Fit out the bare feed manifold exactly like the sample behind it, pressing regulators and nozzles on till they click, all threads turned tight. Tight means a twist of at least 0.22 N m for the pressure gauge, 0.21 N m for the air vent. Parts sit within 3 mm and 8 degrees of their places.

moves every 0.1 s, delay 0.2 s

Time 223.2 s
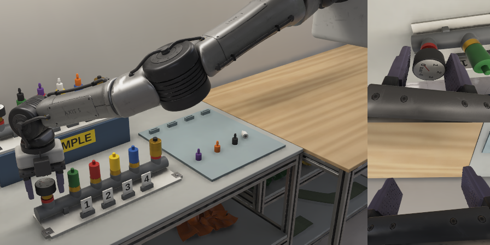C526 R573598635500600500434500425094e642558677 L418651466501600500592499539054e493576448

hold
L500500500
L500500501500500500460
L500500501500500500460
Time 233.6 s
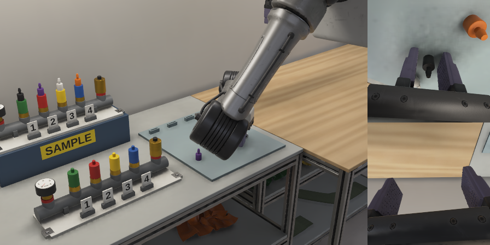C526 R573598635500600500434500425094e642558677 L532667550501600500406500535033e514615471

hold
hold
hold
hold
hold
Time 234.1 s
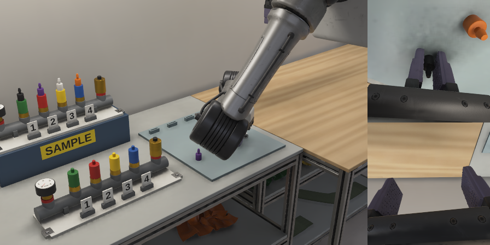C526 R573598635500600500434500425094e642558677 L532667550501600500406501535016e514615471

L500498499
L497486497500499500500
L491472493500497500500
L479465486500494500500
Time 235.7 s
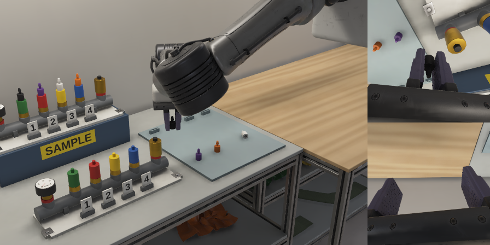C526 R573598635500600500434500425094e643558677 L485636516500600500401500487016e499574439

L454491466500487501500
L455493467500486501500
L454494467500486500500
L454496466500486500500
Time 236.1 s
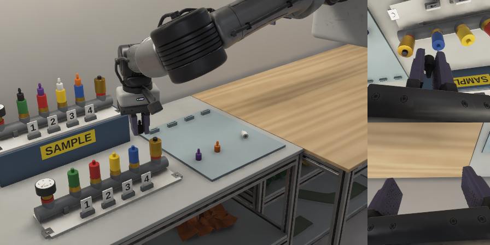C526 R573598635500600500434500425094e643558677 L466632502500600500405500468016e498557433

L454499466500486500500
L456503468500487500500
L459507470500488500500
L465512474499490501500
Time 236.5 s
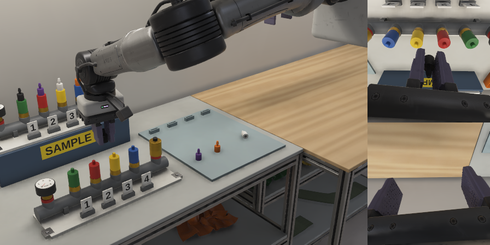C526 R573598635500600500434500425094e643558677 L446631487500600501414501449016e498552432

L473516480499492501500
L483518488499495500500
L492517495500497500500
L497511499
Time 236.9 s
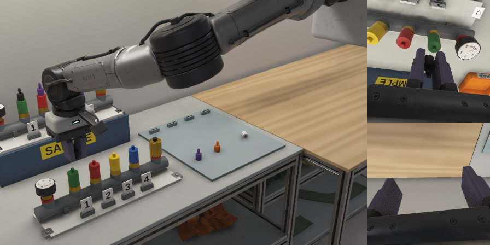C526 R573598635500600500434500425094e642558677 L433636477500600501422500438016e497560435

hold
hold
hold
L501503500500497500500
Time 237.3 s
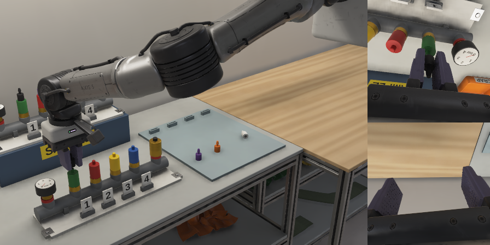C526 R573598635500600500434500425094e642558677 L431640477500600501423500437016e497565437

L501506500500493500500
L500506500500488500500
L500504500500483500500
L500502500500480500500
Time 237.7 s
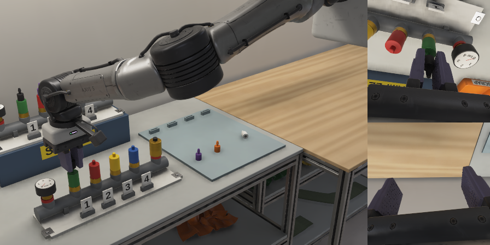C526 R573598635500600500434500425094e642558677 L432641477500600501427500432016e497566437

L501504500499481500500
L503509500499483499500
L505513500499487498500
L507517500500493498500
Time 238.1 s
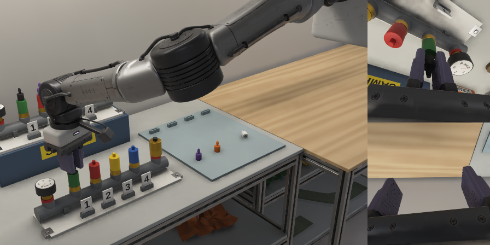C526 R573598635500600500434500425094e642558677 L431642477499600500446500416016e497567437

L508519500500498498500
L510521500
L511523500499500498500
hold
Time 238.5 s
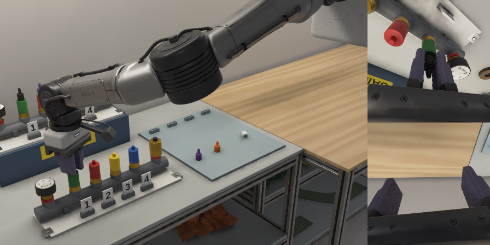C526 R572598635500600500434500425094e642558677 L431644477501600500457500410016e498568438

L510518500
L508513500
L505507500500500499500
L503502500500500500500
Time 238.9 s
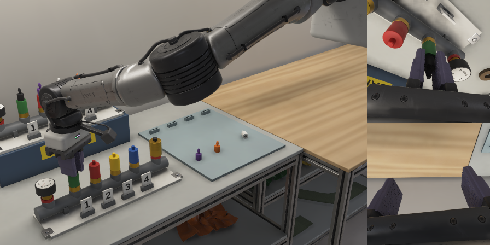C526 R572598635500600500434500425094e643558677 L431644477500600500457500410016e498569438

L501498500
L500497500500500500500
hold
hold
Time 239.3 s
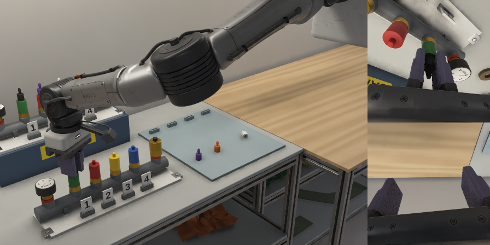C526 R573598635500600500434500425094e642558677 L431644477500600500457500410016e497569438

L500500500
hold
hold
hold
L500500500500500500517
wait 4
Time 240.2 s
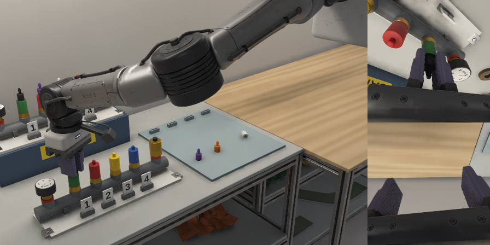C526 R573598635500600500434500425094e642558677 L431644477500600500457500410016e497569438

hold
L500499500
L500487500
L501472501500501500500
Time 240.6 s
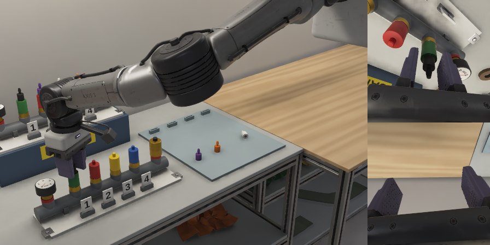C526 R573598635500600500434500425094e642558677 L431644477500600500457500410033e497569438

L511464508499503498500
L525467518497506495500
L537476527496509492500
L543485531495510490500
